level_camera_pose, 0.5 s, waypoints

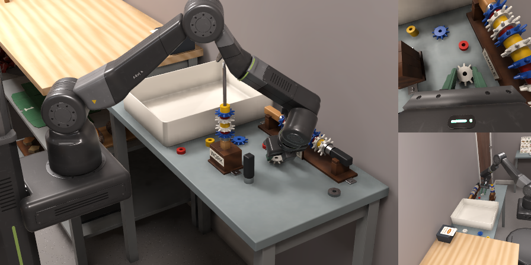R 192 960 1575, -18 75 63, 96 0 27, 36. Base. Camera 979, -2 49 87, 100 4 0
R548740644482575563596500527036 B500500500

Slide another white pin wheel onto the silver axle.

R547716644480575563595500531027
